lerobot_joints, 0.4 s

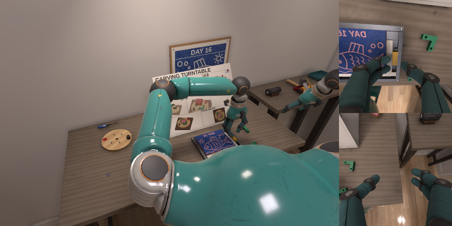R joints 86 120 -58 123 -83 53 -70, 486 -403 950, 50 7 -87, 23 -97 6, 70, tips 0 -44 146, 12 43 146, -12 43 147. L joints 125 25 -79 88 -81 82 16, 435 -124 882, 0 -7 -100, 27 -96 7, 21, tips 0 20 145, 12 -19 146, -12 -18 146. Torso joints 377. Base. Camera -184 195 1471, 80 -3 -59, -7 -100 -4
{"right_j1.pos": 86.1, "right_j2.pos": 119.7, "right_j3.pos": -58.3, "right_j4.pos": 123.2, "right_j5.pos": -83.0, "right_j6.pos": 53.3, "right_j7.pos": -70.3, "right_grip.pos": 55, "right_thumb_x.pos": 0.0, "right_thumb_y.pos": -43.8, "right_thumb_z.pos": 145.5, "right_index_x.pos": 11.5, "right_index_y.pos": 42.8, "right_index_z.pos": 146.5, "right_middle_x.pos": -11.5, "right_middle_y.pos": 42.8, "right_middle_z.pos": 146.5, "left_j1.pos": 125.2, "left_j2.pos": 24.8, "left_j3.pos": -79.4, "left_j4.pos": 88.0, "left_j5.pos": -81.0, "left_j6.pos": 82.5, "left_j7.pos": 15.7, "left_grip.pos": 17, "left_thumb_x.pos": 0.0, "left_thumb_y.pos": 20.0, "left_thumb_z.pos": 145.0, "left_index_x.pos": 11.5, "left_index_y.pos": -18.6, "left_index_z.pos": 146.4, "left_middle_x.pos": -11.5, "left_middle_y.pos": -18.3, "left_middle_z.pos": 146.4, "t1.pos": 376.8, "forward.pos": 0.0, "left.pos": 0.0, "turn_left.pos": 0.0}

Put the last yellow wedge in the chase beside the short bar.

{"right_j1.pos": 86.1, "right_j2.pos": 119.7, "right_j3.pos": -58.3, "right_j4.pos": 123.2, "right_j5.pos": -83.0, "right_j6.pos": 53.3, "right_j7.pos": -70.3, "right_grip.pos": 55, "right_thumb_x.pos": 0.0, "right_thumb_y.pos": -44.1, "right_thumb_z.pos": 145.5, "right_index_x.pos": 11.5, "right_index_y.pos": 42.6, "right_index_z.pos": 146.4, "right_middle_x.pos": -11.5, "right_middle_y.pos": 42.6, "right_middle_z.pos": 146.4, "left_j1.pos": 125.2, "left_j2.pos": 25.5, "left_j3.pos": -79.1, "left_j4.pos": 88.9, "left_j5.pos": -80.9, "left_j6.pos": 82.5, "left_j7.pos": 16.0, "left_grip.pos": 31, "left_thumb_x.pos": 0.0, "left_thumb_y.pos": 30.9, "left_thumb_z.pos": 145.0, "left_index_x.pos": 11.5, "left_index_y.pos": -29.6, "left_index_z.pos": 146.4, "left_middle_x.pos": -11.5, "left_middle_y.pos": -29.2, "left_middle_z.pos": 146.4, "t1.pos": 376.9, "forward.pos": 0.1, "left.pos": 0.0, "turn_left.pos": 0.0}
